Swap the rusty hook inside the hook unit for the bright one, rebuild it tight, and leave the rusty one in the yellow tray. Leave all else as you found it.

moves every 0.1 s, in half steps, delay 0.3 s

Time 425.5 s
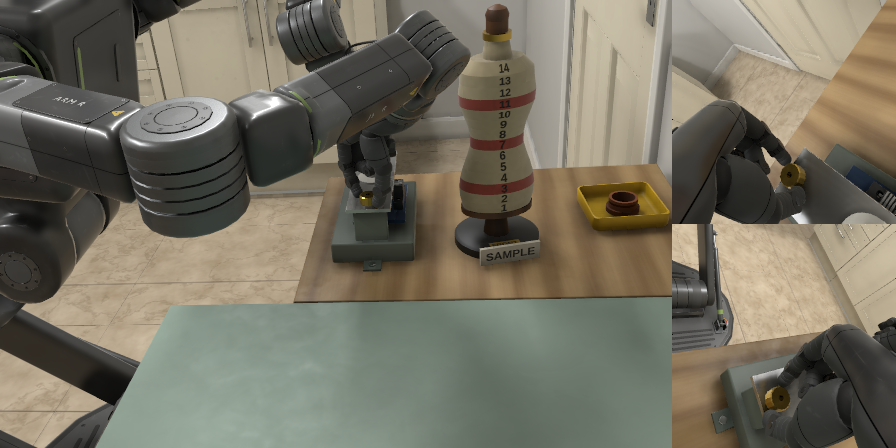C529 R500603459500600500436500577012t515530624i516569625m506543574r490540566l478539559e462558392 L504603499501600500450501413010t515471624i515435625m507457574r490460566l479461559e486531550

R499498502498500499500t501504499i501494499m500500499r500500499l501500499 Lt501490498i501509497m500500497r500500498l500500498
Rt501509497i502490498m500500497r500500497l501500497 Lt501485496i502513495r500500497
Rt501513496i502487497 Lm500500497l501500497
Rm500500497r500500497 Lt501485496i502514496m500500497r500500497
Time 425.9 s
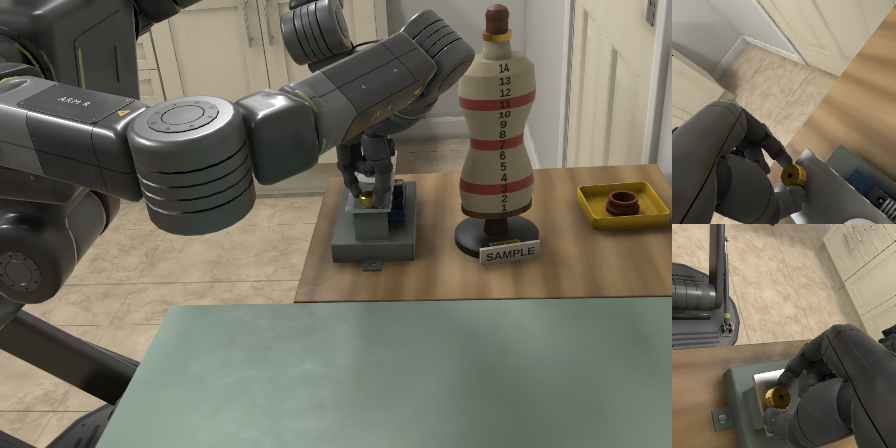C529 R500603459500600500435500576010t516531624i515568625m506543574r490540566l479539559e462558392 L504603499500600501451501413009t515470624i515437625m507457573r490460566l479461559e486530550

Rt501512496m500500497r500500497l500500498 Lm500500497r500500497l501500498
R498496503i501490497m500500497l500500498 Lm500500497r500500497l500500498
Rm500500497r500500497l501501498 Lm500500497r500500497l500500498
Rm500500497r500500497l501501498
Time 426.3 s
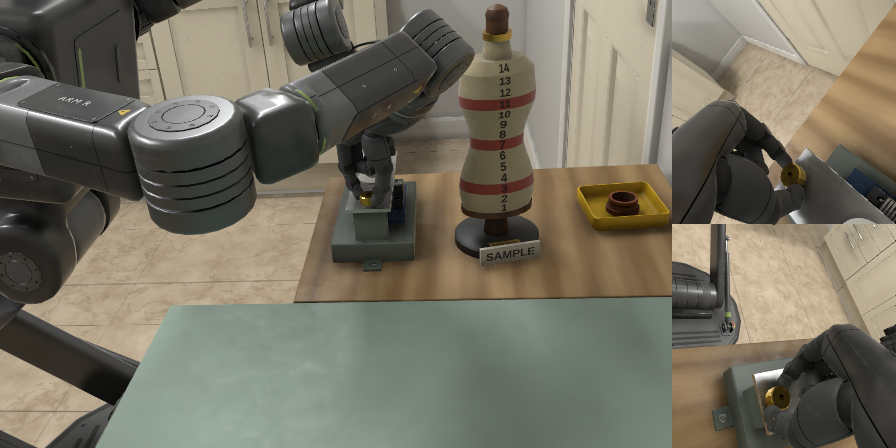C529 R500603459500600500435500576007t516532624i516565625m506543570r490540562l479539556e462558392 L504603499500600501451501413008t515469624i515437625m507456569r490460562l479461556e486530550

Lm500500497r500499497l500499498
Rm500500497r500501497l500500498
Lm500500497l500499498
R498496503500502500500 L499498502500502500500
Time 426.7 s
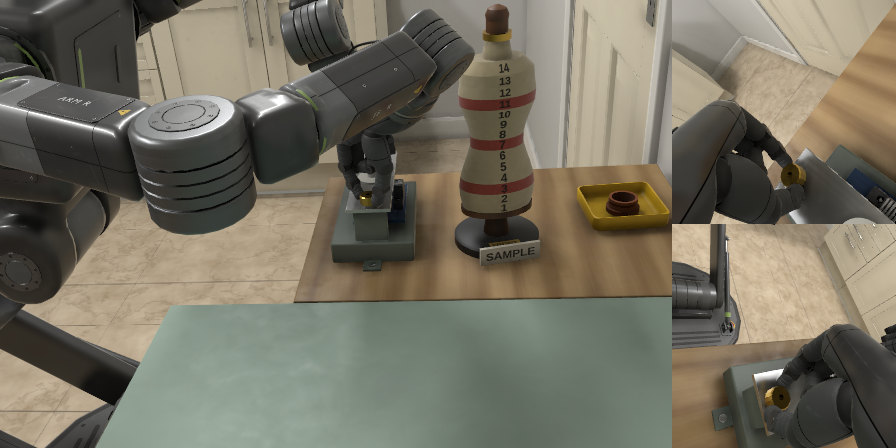C529 R500603459500600500435500576007t516532624i516565624m506544567r490540559l479540553e462558392 L504603499500600501451501413008t515469624i515437626m507456566r491460559l479460554e486530550

R498496503500510500500m500501498r499501499l500501499 L499498502500510500500m500499498r499499499l500499499
R498496503500530500500 L499498502500530500500
R498496503500566500500 L499498502500564500500
R498496503500596500500t501513496m500501499r500501499l500501499 L499498502500594500500t502486496r500498499
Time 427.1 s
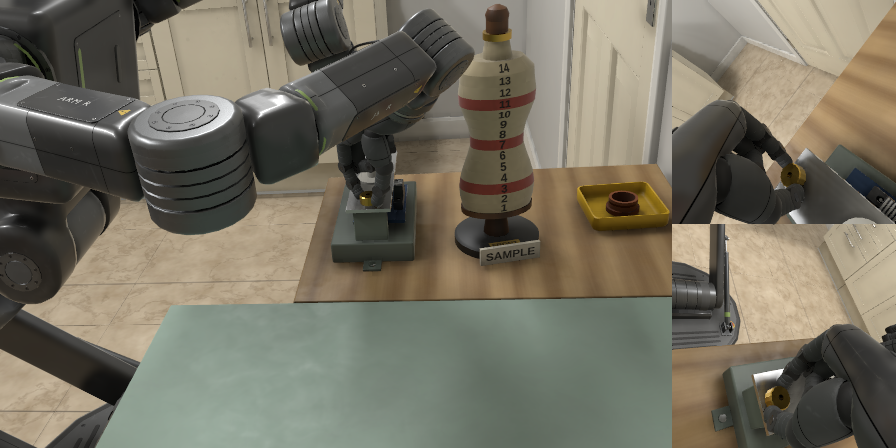C529 R500603459500600500436500577007t516532624i516565624m506544564r490541557l479540552e462558392 L504603499500600501449501414008t515469624i515437626m507456563r490459557l479459552e486530550

R499496502500612500500e438488429 L499498502498612499500e483484584
R499496502500612500500 L497498501498612499500
R499496502500606500500 L497498501500606500500
R499496502501600498500 L497498501500600500500e474504595
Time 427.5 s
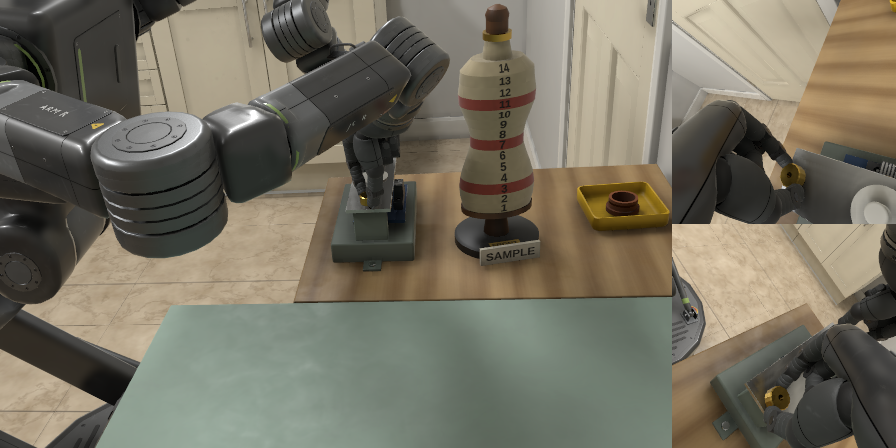C529 R500603459500600499484501599008t516532624i516565624m506545562r490542556l478542551e454558381 L504603499500600501413501451008t515469624i515437626m507455563r490458556l478458551e484528560

R501496503501596498500 L497498501499596502500
R501496503501594498500 L497498501499594502500
R501498503500594500500e499488497 L497500501500592500500e467512576
R502496501500592500500 L497498501498590499500
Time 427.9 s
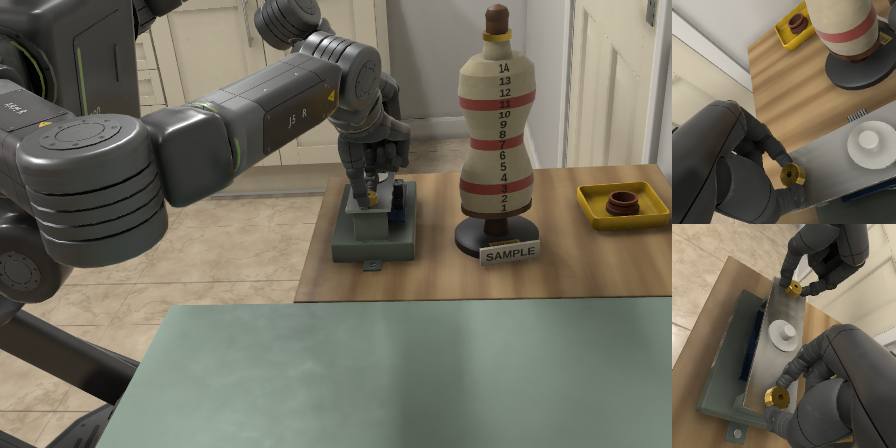C529 R500603459500600499548501588008t516532624i516565624m506545562r490542556l478542551e446552374 L504603499501600500401500515008t515469624i515437626m507455563r490457556l478458551e479528578

R502496501500590500500 L496500502499588502500e471488539
R502496501498584499500 L497500501499584502500
R503496499498578499500 L497498501499576502500
R501496498498574499500 L497498501499572502500e501530517
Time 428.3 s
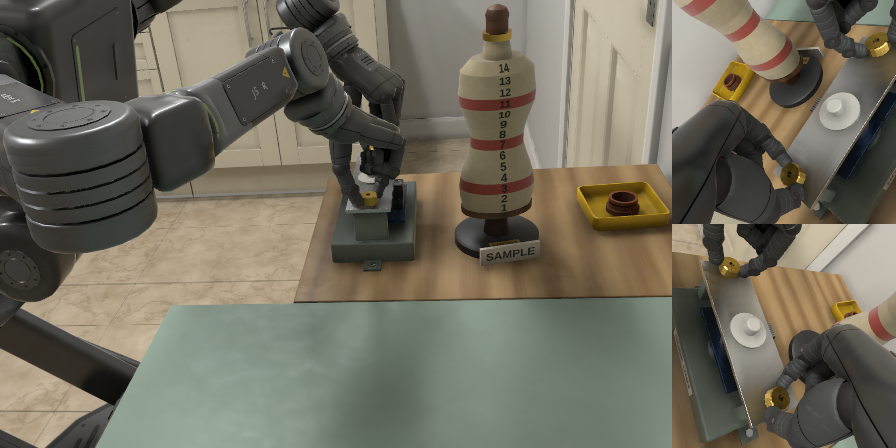C529 R499603460499600500588501547008t516532624i516564624m506545562r490542556l478542551e447551375 L504603499501600500426500568008t515468624i515436626m507455563r490457556l478458551e474529589

R501496498498574499500 L497498498500572500500e510568518
R501496498497580501500 L496498500500578500500t501488496i503516495e518600513
R501496498497582501500t502513496i501492498r500501500 L496498500500580500500t501489496i503514495e521614504
R501496498497568501500t501506498i500497499 L496498500499568502500t500495498i501507498
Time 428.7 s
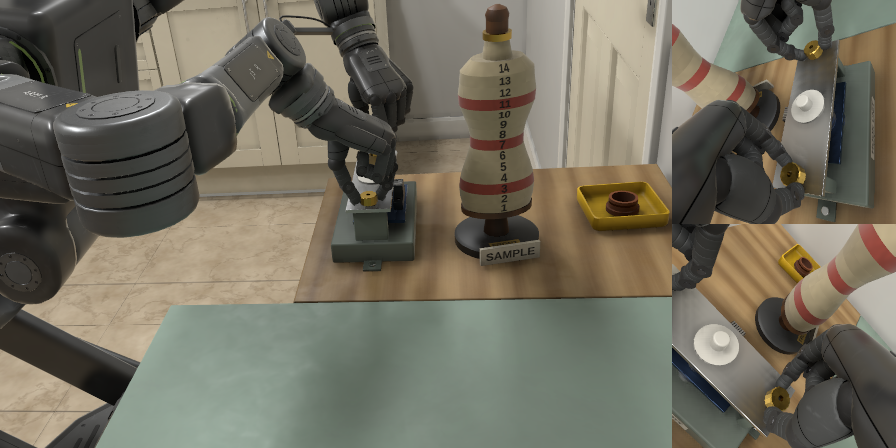C529 R499603460500600501600500500008t515532624i516564624m506545562r490542556l478542551e455551382 L505603499500600500466500594008t515468624i515437626m507455563r490457556l478458551e473533593

R499496497497546501500t501500500i500501500r500499500e528498538 L496498500500546500500t501500500i499500500
R499496497499520502500t500499500r500499500 L496496500500520500500t501501500i499499500
R498498496499498502500 L496498500500496500500t501501500i500498500
R498500496499468502500 L497500501500468500500t500502500i500498500
